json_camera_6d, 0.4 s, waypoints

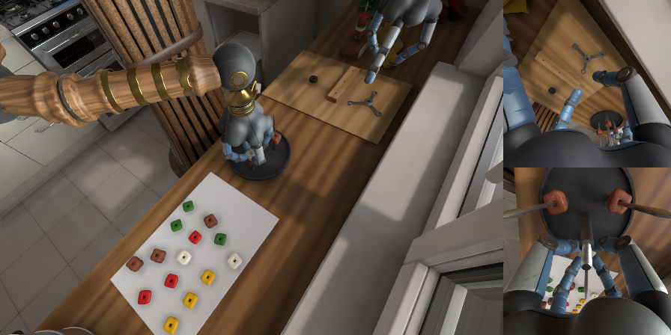R -2 -43 664, 11 50 86, 47 73 -49, 28, tips 0 -25 176, 23 0 176, 0 23 176, -23 0 176. L 391 -323 653, 11 51 85, 79 47 -38, 36, tips 0 28 179, 146 0 157, 0 -28 179, -146 0 157. Camera 637, -11 -50 -86
{"right": {"position": [-0.002, -0.043, 0.664], "rotation": [0.874, -0.459, 0.158, 0.473, 0.731, -0.491], "gripper": 0.028, "thumb": [0.000, -0.025, 0.176], "index": [0.023, 0.000, 0.176], "middle": [0.000, 0.023, 0.176], "ring": [-0.023, 0.000, 0.176]}, "left": {"position": [0.391, -0.323, 0.653], "rotation": [0.599, -0.720, 0.350, 0.793, 0.473, -0.385], "gripper": 0.036, "thumb": [0.000, 0.028, 0.179], "index": [0.146, 0.000, 0.157], "middle": [0.000, -0.028, 0.179], "ring": [-0.146, 0.000, 0.157]}}

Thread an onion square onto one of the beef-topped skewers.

{"right": {"position": [-0.003, -0.047, 0.656], "rotation": [0.874, -0.459, 0.158, 0.473, 0.731, -0.491], "gripper": 0.038, "thumb": [0.000, -0.030, 0.177], "index": [0.030, 0.000, 0.177], "middle": [0.000, 0.028, 0.176], "ring": [-0.029, 0.000, 0.177]}, "left": {"position": [0.391, -0.323, 0.653], "rotation": [0.599, -0.720, 0.350, 0.793, 0.473, -0.385], "gripper": 0.036, "thumb": [0.000, 0.028, 0.179], "index": [0.146, 0.000, 0.157], "middle": [0.000, -0.028, 0.179], "ring": [-0.146, 0.000, 0.157]}}
